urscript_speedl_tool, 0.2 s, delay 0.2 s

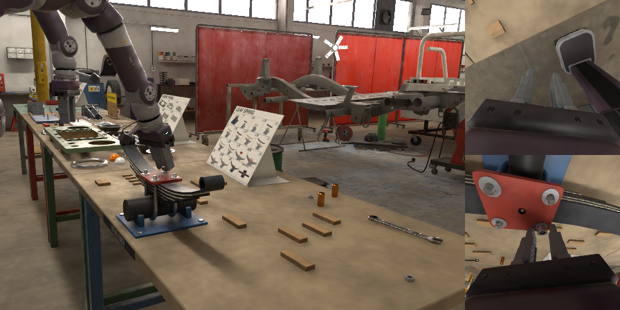R -190 269 1146, 22 93 29, -80 0 60, 26. L -518 160 1280, -1 100 0, -4 0 -100, 32. Base. Camera 425, 0 20 98, 100 -2 0

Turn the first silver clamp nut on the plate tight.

speedl(in_tool([0.002, 0.003, -0.002, -0.03, 0.68, -0.04]), a=5) # right
rq_move(184) # right
speedl(in_tool([0.000, 0.000, 0.000, 0.00, 0.00, 0.00]), a=5) # left
rq_move(169) # left
set_base([0.000, 0.000, 0.00])
